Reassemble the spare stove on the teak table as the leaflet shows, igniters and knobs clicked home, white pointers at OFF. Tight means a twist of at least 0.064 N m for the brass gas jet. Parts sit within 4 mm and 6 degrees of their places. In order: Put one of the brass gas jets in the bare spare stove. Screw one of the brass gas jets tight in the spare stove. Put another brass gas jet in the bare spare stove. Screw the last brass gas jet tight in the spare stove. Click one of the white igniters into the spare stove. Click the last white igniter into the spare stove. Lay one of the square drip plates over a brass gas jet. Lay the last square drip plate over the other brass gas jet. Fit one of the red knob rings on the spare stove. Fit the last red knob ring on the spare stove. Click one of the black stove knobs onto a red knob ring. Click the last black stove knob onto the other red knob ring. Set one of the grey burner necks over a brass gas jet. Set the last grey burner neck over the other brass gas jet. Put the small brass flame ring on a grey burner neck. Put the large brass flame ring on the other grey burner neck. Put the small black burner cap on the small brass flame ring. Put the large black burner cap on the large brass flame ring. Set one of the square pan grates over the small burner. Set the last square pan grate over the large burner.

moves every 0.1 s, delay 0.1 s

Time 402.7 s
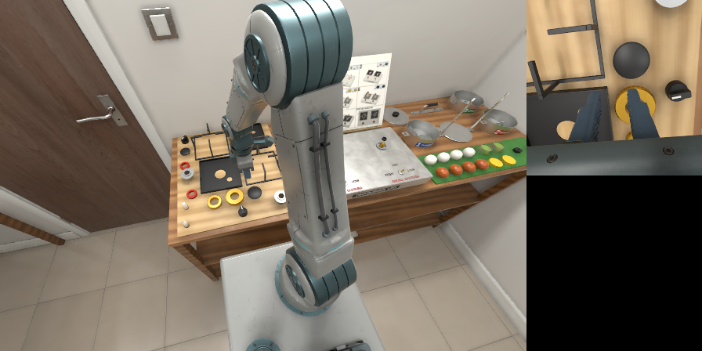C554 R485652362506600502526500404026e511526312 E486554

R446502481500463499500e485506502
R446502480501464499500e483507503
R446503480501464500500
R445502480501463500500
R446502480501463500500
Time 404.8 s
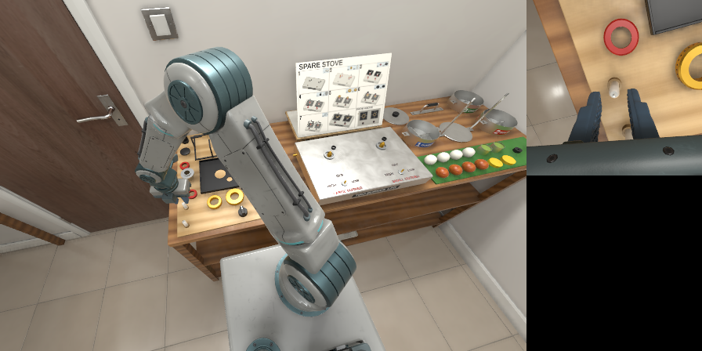C554 R429667342499600510600500504026e484541318 E486554

R500517499
R500514499
R501508500
hold
R500500500
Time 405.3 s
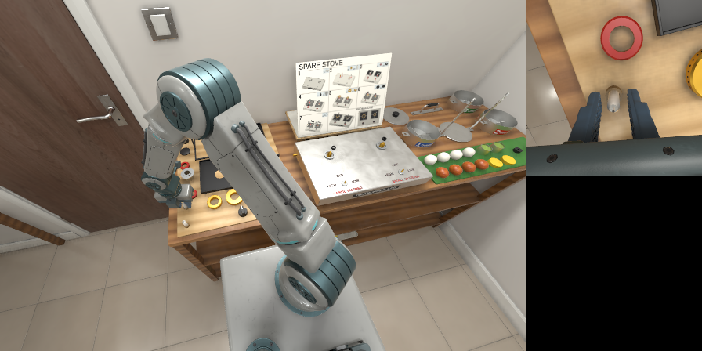C554 R429674342500600510600500504026e479545320 E486554

hold
R500500500500500500474
hold
hold
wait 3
R502483501e513490500
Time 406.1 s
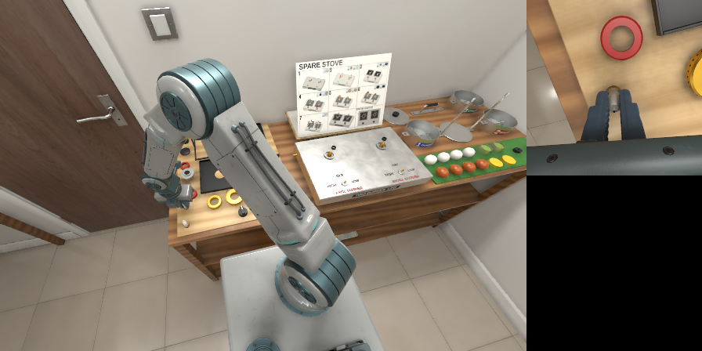C554 R429674342500600510600500504010e479545320 E486554

R507467503
R524465509
R539475514
R548484518
R552488520
